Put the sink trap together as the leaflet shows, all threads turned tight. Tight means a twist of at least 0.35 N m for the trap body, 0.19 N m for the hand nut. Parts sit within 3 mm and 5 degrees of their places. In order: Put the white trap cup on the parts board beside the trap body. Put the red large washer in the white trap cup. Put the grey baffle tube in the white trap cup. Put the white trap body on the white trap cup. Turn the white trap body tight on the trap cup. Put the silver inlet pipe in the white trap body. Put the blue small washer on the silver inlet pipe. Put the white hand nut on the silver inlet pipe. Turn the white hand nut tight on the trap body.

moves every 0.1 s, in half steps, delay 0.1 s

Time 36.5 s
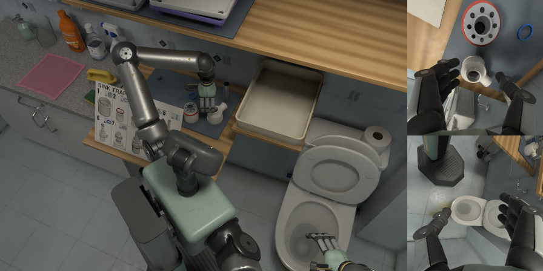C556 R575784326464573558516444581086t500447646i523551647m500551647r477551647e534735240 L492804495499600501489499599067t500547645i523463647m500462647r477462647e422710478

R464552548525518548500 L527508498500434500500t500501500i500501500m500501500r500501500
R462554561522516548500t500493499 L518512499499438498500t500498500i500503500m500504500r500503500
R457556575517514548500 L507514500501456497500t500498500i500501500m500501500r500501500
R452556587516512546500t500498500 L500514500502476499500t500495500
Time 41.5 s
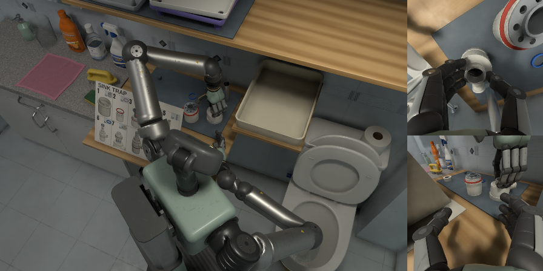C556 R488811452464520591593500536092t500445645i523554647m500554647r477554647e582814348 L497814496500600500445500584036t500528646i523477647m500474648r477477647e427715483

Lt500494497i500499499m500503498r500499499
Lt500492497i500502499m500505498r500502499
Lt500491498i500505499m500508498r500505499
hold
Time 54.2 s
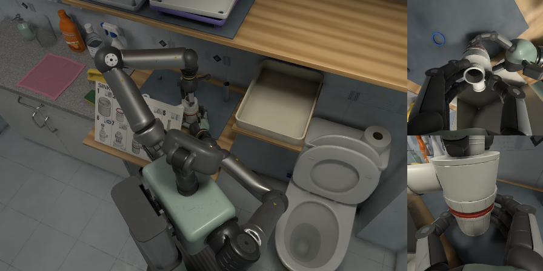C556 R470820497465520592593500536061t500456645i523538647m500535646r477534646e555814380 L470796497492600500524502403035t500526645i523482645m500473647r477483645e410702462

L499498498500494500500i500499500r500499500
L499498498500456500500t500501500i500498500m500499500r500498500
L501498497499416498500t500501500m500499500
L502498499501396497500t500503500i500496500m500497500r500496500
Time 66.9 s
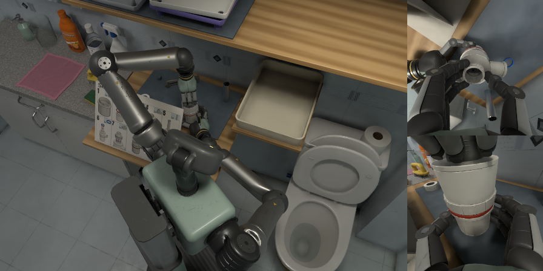C556 R470820497465520592593500536061t500456645i523537646m500534646r477534646e556814380 L469798497500600500505501600036t500525645i523482645m500472647r477483645e405706462

L500498496501608502500e496510512
Rt500531494r500485497 L499498498500610500500
L501498497500610500500
L500498496502608499500
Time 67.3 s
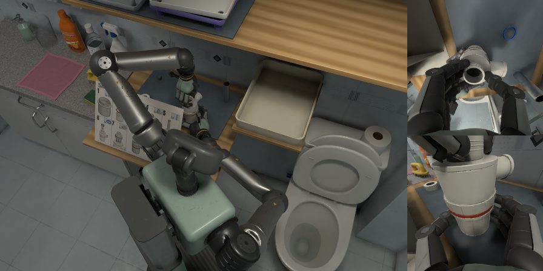C556 R470820497465520592593500536061t500456645i523537646m500534646r477534646e556814380 L470798497499600499576501565036t500525645i523482645m500472647r477483645e405706463

L500498496502606499500e494510506
L500498496502610499500
L499498498503608501500
L498498497503608501500e502496499
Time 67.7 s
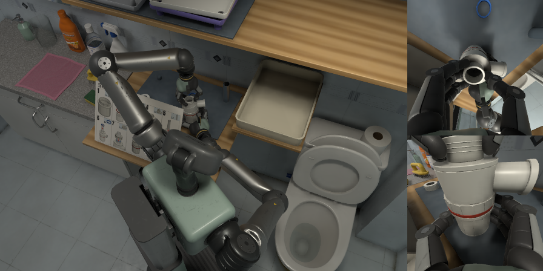C556 R470820497465520592594500535061t500456645i523537646m500534646r477534646e556814380 L470798497500600500599500490036t500525645i523482645m500472647r477483645e404706462

L500498496500608500500e491514512
L498498497500608500500
L499498498502608499500
L500498496502600499500
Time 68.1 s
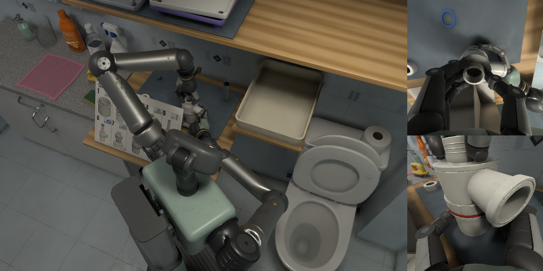C556 R471820497465520592594501535061t500456645i523537646m500534646r477534646e556814380 L469798497500600500561500421036t500525645i523482645m500472647r477483645e403707462

L498498497500564500500
L499498498500524500500
hold
hold
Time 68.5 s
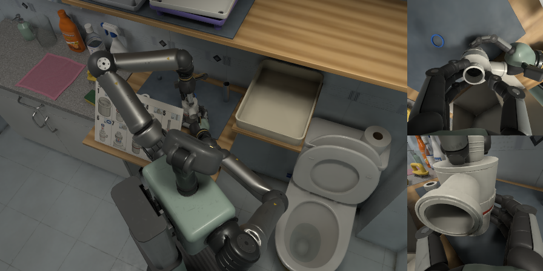C556 R471820497465520592594501535061t500456645i523537646m500534646r477534646e556814380 L469798497500600500527500404036t500525645i523482645m500472647r477483645e404706461

L501498497500500500500t500493498m500510498
Lt500497499i500501500m500503499
Lt500501500i500499500m500499500
L499498498500494500500r500499500
L499498498500458500500t500501500i500498500m500499500r500498500
L501498497500420500500i500498500m500499500
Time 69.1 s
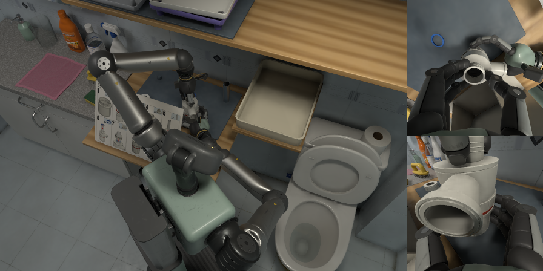C556 R470820497465520592593501536061t500456645i523537646m500534646r477534646e556814380 L469798497500600500540500408039t500528645i523481645m500471647r477482645e404707462

L502498499500402500500t500502500i500496500m500497500r500496500
L499498498500394500500t500507500i500491501m500494500r500490501
L501498497499394498500t500511500i500488501m500492500r500486501
L501498497499394498500t500508500i500489501m500495500
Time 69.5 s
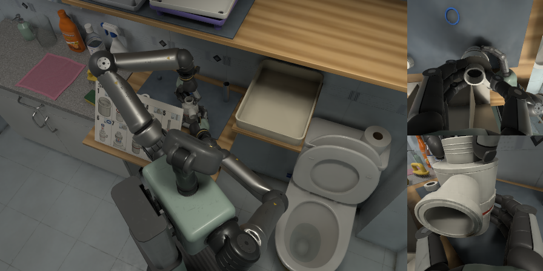C556 R470820497465520591593500536061t500456645i523537646m500534646r477534646e556814380 L470798497500600500592500461049t500532645i523473646m500466647r477474646e403709464

L499498498500398500500t500504499m500498499e505498504
L499498498500396500500m500501499r500496500e511488495
L499498498500396500500t500499500m500502499
L499498498500394500500i500499500m500502500
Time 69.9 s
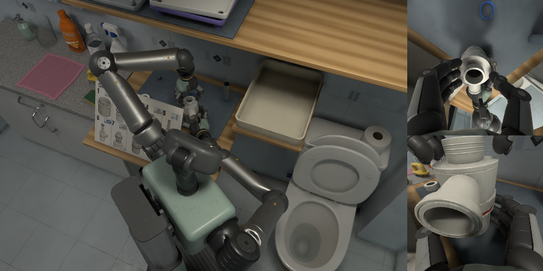C556 R470820496465520592593500536061t500456645i523537646m500534646r477534646e556814380 L470798497500600500593500536054t500536645i523467647m500465646r477467646e403709464

L499498498500396500500
L499498498499396498500e507492496
L499498498499396498500
L498498497500396500500e503500501
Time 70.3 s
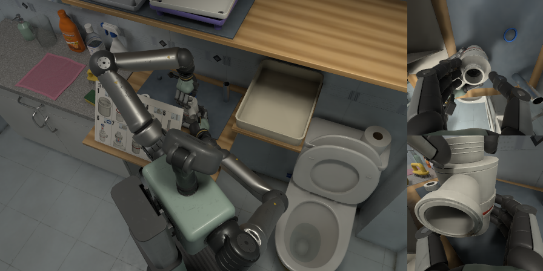C556 R470820496465520591593501536061t500456645i523537646m500534646r477534646e556814380 L469798497500600500540500592052t500535645i523466647m500466647r477466646e403709465

L498498497500398500500
L498498497500396500500e502498499
L499498498499394498500e503490493
L498498497499394498500
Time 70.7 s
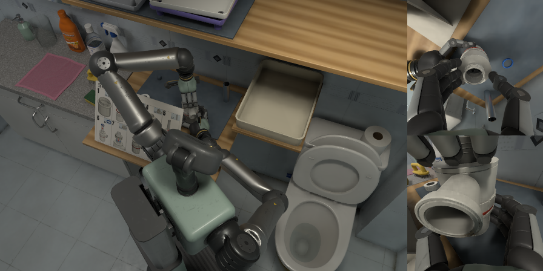C556 R470820497465520591593500536061t500456645i523537646m500534646r477534646e556814380 L469798497500600500464500593052t500535645i523466647m500466647r477466646e403709464

L498498497499396498500
L498498497500402500500
L498498497500438500500
hold
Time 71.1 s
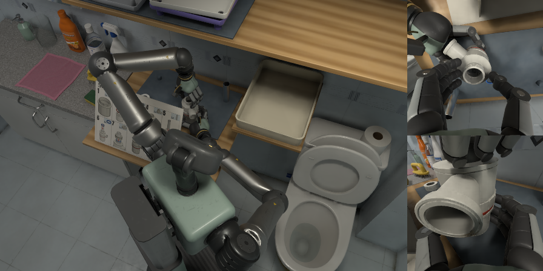C556 R470820497465520591593501536061t500456645i523537646m500534646r477534646e556814380 L469798497500600500415500553052t500535645i523466647m500466647r477466646e402711466

hold
hold
L501498497t500496500i500503500m500503500r500503500
Lt500493500i500507500m500507500r500507500
Lt500490500i500510500m500510500r500510500
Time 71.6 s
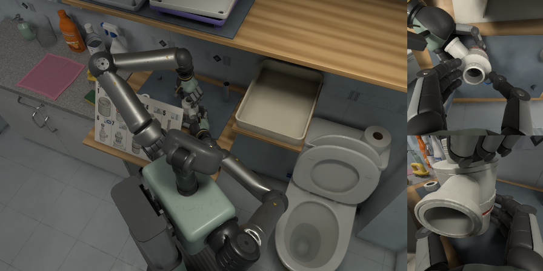C556 R470820497465520592593500536061t500456645i523537646m500534646r477534646e556814380 L469798497500600500415500552047t500533645i523468647m500468647r477468646e402711466

L499498498500508500500t500488500i500512500m500512500r500511500
L499498498500546500500t500488500i500512500m500505500r500511500
L501498497501584502500t500497500i500510500m500498500r500511501
L501498497501604502500t500488496i500503498m500509497r500503499e514480489
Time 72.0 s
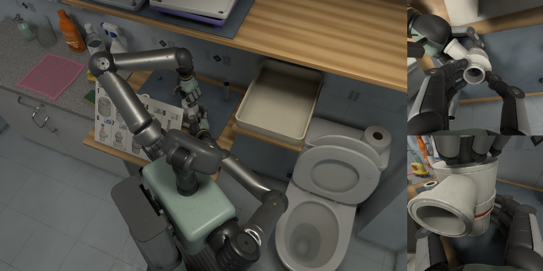C556 R470820497465520592593500536061t500456645i523537646m500534646r477534646e556814380 L469798497500600500436500577036t500525646i523481647m500471648r477481647e403710465

L501500497500606500500t500477489i500507496m500518494r500507496
L501498497500608500500t500468483i500512494m500525492r500511494
L501498497502606499500
L501498497502608499500t500470485i500514495m500529491r500511496e500504504
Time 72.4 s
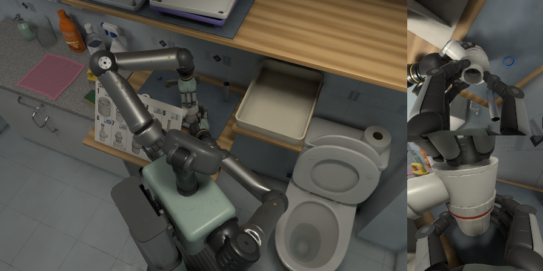C556 R470820497465520592593500536061t500456645i523537646m500534646r477534646e556814380 L469798497500600499510501599033t500521644i523483645m500470647r477484644e404707463

L500496496503602501500e499508510
L501496497503578501500r500510497
L501496497500552500500i500512496
L500496496500538500500
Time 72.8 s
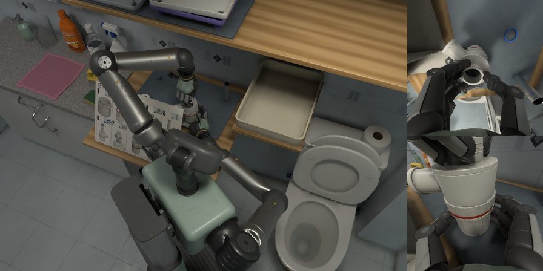C556 R470820497465520592593500535061t500456645i523537646m500534646r477534646e555814380 L470798497499600499564501577033t500521644i523484645m500471647r477485644e404707464

L498496497502536499500
L498496497502536499500
L498496497502536499500
L499496498503536501500
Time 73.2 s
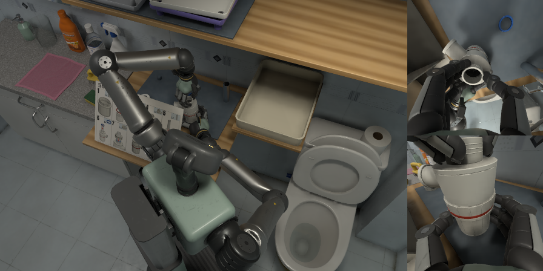C556 R470820497465520592593499535061t500456645i523537646m500534646r477534646e556814380 L470798497499600500582501557033t500521644i523484645m500471647r477485645e405706463

L499496498503536501500
L500496496502536499500e496508505
L500496496500534500500t500470485i500513495m500529490r500508497e489520513
L498496497500526500500
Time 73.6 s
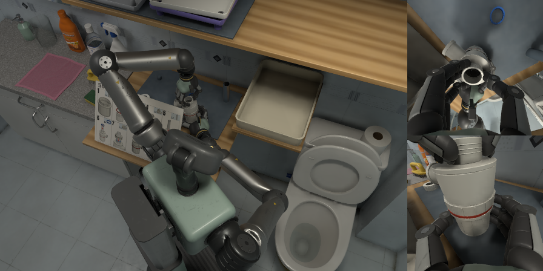C556 R470820497466520592594499535061t500455645i523536646m500534646r477533646e555814380 L470798497499600500594501535033t500522644i523483645m500471647r477486644e404708464

R499498498500500500500 L501498497500498500500e503498501
hold
hold
hold
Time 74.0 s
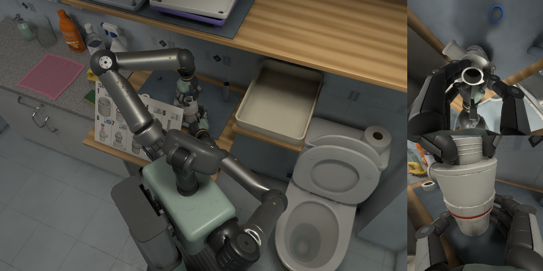C556 R470820497467520592594499534061t500455645i523536646m500533646r477533646e555814380 L470798497499600500593501536033t500521644i523484645m500471647r477485644e405707464

hold
Rt500534493i500482497m500485497r500485497 Lt500474488i500511496m500524492r500506498
Lt500489496i500504499m500511498r500503499
Lt500501500i500499500m500500501r500499500
Lm500499500
L498498497i500499500r500499500
L498496497t500500499i500499500m500499500r500499500
L500480496500502500500t500501500i500498500m500498500r500497500
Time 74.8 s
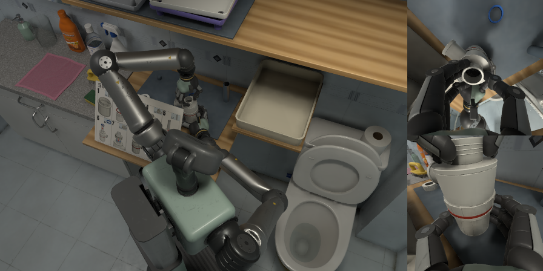C556 R470820497466520592594499534061t500455645i523536646m500533646r477533646e555814380 L470798497499600500593501536038t500524644i523482645m500469647r477485645e404707463

L503462498t500506500i500492500m500494500r500490501
L517462508t500511500i500484500m500492499r500481501
L535474519502500499500m500494499r500484501
L559486535t500507501i500491501m500498500r500490501
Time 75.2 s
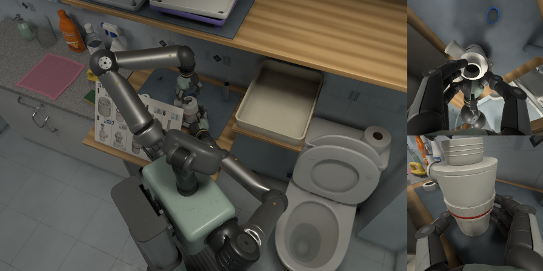C556 R470820497466520592594499535061t500455645i523536646m500533646r477533646e555814380 L472792498499600500594501535050t500530644i523472646m500463647r477473646e409704463

L576494545m500501500e576496548
R501498497 L587500550m500502500e583506555
L588502552m500503499e587506550
L587500550501500497500m500503500e588510545
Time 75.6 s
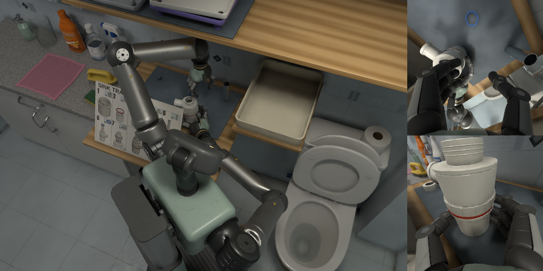C556 R471820497466520592594500535061t500455645i523537646m500533646r477533646e555814380 L489791509499600500594501535055t500535645i523466647m500463647r477466646e427703472

L586500549m500503500e588512538
L579504545e586514530
L569508540e574522530
L546516526e548524525
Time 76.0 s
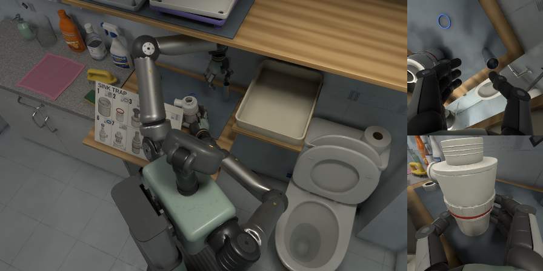C556 R471820497466520592594500535061t500455645i523537646m500533646r477533646e555814380 L507793520499600500593501536052t500535645i523466647m500466647r477466646e445706479

L522520513
L507512503
hold
hold
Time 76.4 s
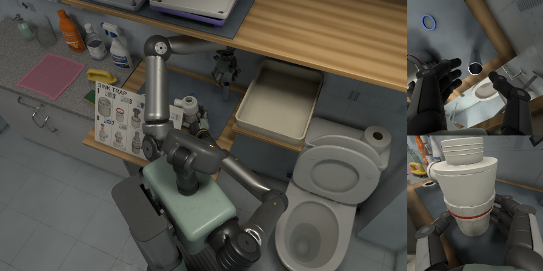C556 R471820497466520592594500535061t500455645i523537646m500533646r477533646e555814380 L512796523500600500593500536052t500535645i523466647m500466647r477466646e449708481

L500498496
hold
hold
L500506500t500498500i500502500m500502500r500502500
L501518502t500497500i500501500m500501500r500501500
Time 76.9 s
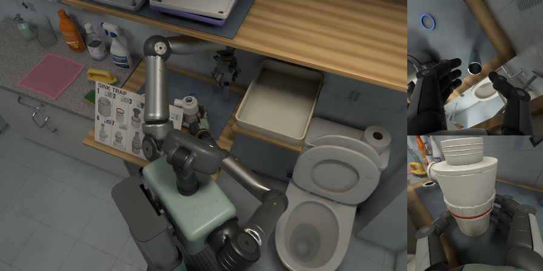C556 R471820497466520592594500535061t500455645i523537646m500533646r477533646e555814380 L512797523500600500593500536052t500535645i523466647m500466647r477466646e449709481

L500528500t500489498i500505499m500505499r500505499
L499534498t500498500i500502500m500502500r500502500
L498544497t500492499i500505500m500505500r500504500
L499550498t500503501i500500501m500500501r500500501
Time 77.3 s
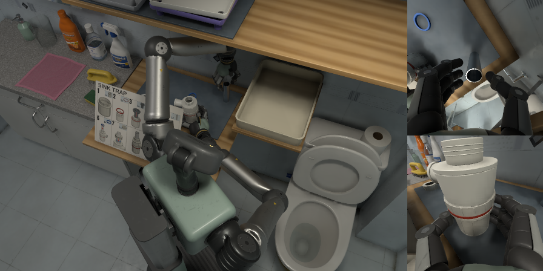C556 R471820497466520592594500535061t500455645i523537646m500533646r477533646e555814380 L512805523500600500593500536043t500530645i523470646m500469646r477470646e449712484

L501546497
L500534496
L500516496i500499500m500499500
hold
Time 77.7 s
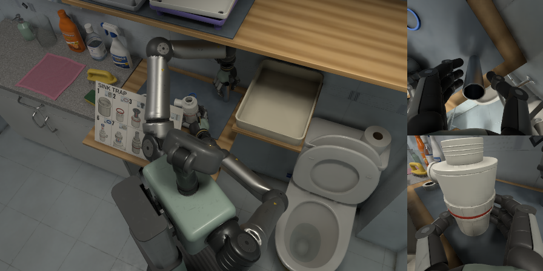C556 R471820497466520592594500535061t500455645i523537646m500533646r477533646e555814380 L512813523500600500593500536045t500532645i523470647m500469647r477469647e449715487

L499498498
hold
Lt500498500i500502500m500502500r500502500
Lt500494500i500506500m500506500r500506500
Lt500491500i500509500m500509500r500509500
Lt500488500i500511500m500511500r500511500
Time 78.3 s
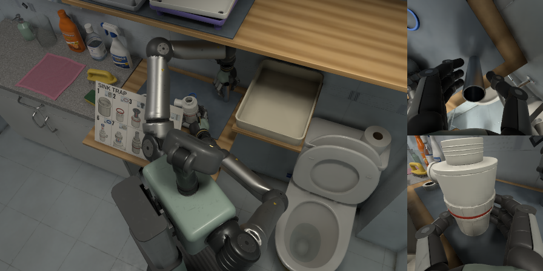C556 R471820497466520592594500535061t500455645i523537646m500533646r477533646e555814380 L512813523500600500593500536037t500528645i523474647m500473647r477474647e449715487

Lt500487500i500512500m500512500r500512500
Lt500498499i500501499m500502499r500501499
Lt500497498i500500499m500503498r500500499
Lt500494497i500499499m500506497r500499499
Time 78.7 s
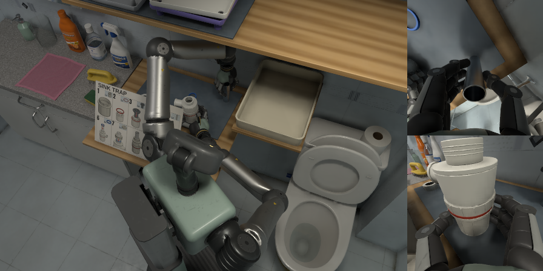C556 R471820497466520592594500535061t500455645i523537646m500533646r477533646e555814380 L512813523500600500593500536029t500523645i523481646m500476647r477481646e449715487

Lt500493497i500501499r500501499
Lt500492497i500503499m500508498r500503499
hold
Lt500493498
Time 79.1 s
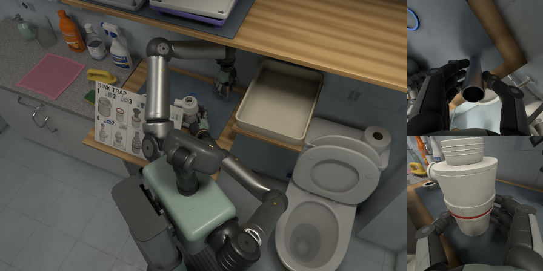C556 R471820497466520592594500535061t500455645i523537646m500533646r477533646e555814380 L512813523500600500593500536027t500521644i523483645m500476647r477483645e449715487

Lm500509498
L501494497
L500486496
L500476496501500497500
L498470497
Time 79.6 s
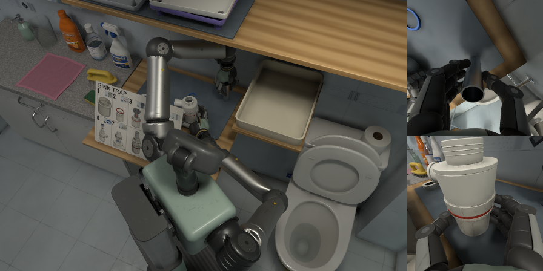C556 R471820497466520592594500535061t500455645i523537646m500533646r477533646e555814380 L512811523501600500593499536027t500521644i523483645m500476647r477483645e448714486

L495468496501500495500
L484458489503500493500
L468446478503500493500
L449434466503500493500
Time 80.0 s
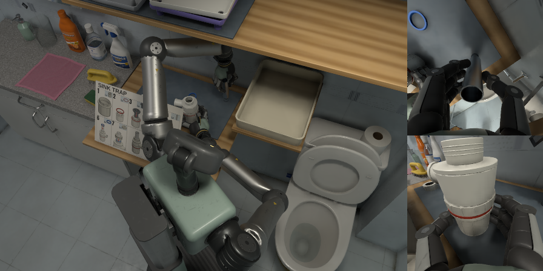C556 R471820497466520592594500535061t500455645i523537646m500533646r477533646e555814380 L509802521505600502593495535027t500521644i523483645m500476647r477483645e440712483

L434430456502500492500
L427428453504500491500e402488459
L425428454503500493500e409486450
L427428453503500493500t500495499i500501500m500511497r500501500e418480438
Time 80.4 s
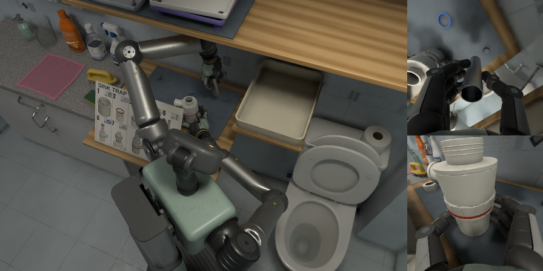C556 R470820497466520592594500535061t500455645i523537646m500533646r477533646e555814380 L494787513512599505593487535027t500521644i523483645m500476647r477483645e418709475

L427430453503498493500e422482430
L420436450503498493500e421484420
L417448448501500495500e419498421
L418468449501500495500e420520434
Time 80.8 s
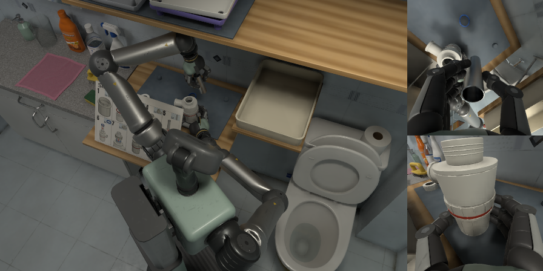C556 R470820497466520592594500535061t500455645i523537646m500533646r477533646e555814380 L477774503518598507592481535027t500521645i523484645m500476647r477484645e399707458

L428490455501500495500t500493498e429526438
L450510467e453514449
L471520480502500499500e473510472
L492516491500500500500e489508493
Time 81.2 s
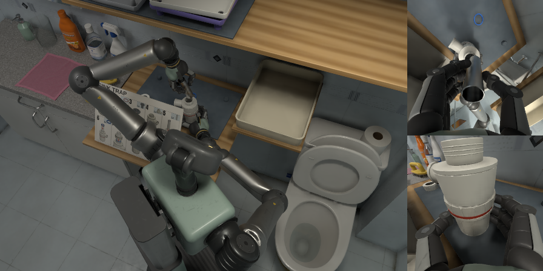C556 R470820497466520592594499535061t500455645i523537646m500533646r477533646e555814380 L466775496521597508591478535027t500521645i523484645m500476647r477484645e387712448

hold
L501498497
hold
hold
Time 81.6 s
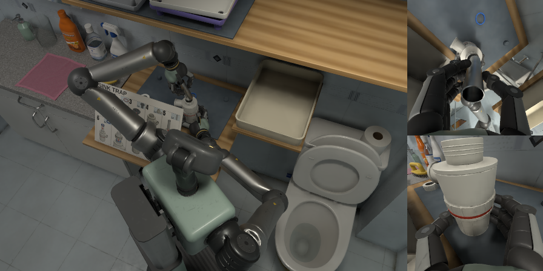C556 R471820497466520592594500535061t500455645i523537646m500533646r477533646e555814380 L466776496521598508591478535027t500521645i523484645m500476647r477484645e387712448

hold
hold
L498502497
L498508497499500503500
L501510497
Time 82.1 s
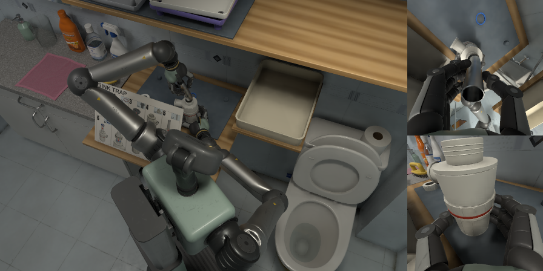C556 R470820497466520592594500535061t500455645i523537646m500534646r477533646e555814380 L466777496520598508591479535027t500521645i523484645m500476647r477484645e387712448

L501506497
L500504496500502500500
L497500495
L495498496
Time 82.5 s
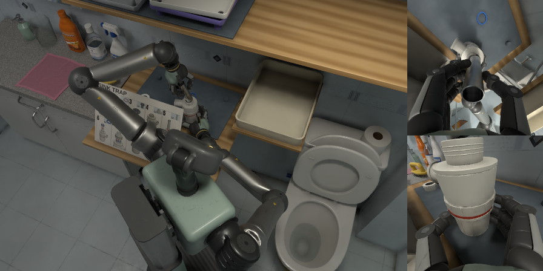C556 R470820497466520592594500535061t500455645i523537646m500533646r477533646e555814380 L466779496520598507592479534027t500521645i523484645m500476647r477484645e387713449

L498498497498500504500
L501498497497500507500
L506498499496500512500
L510498501495500515500
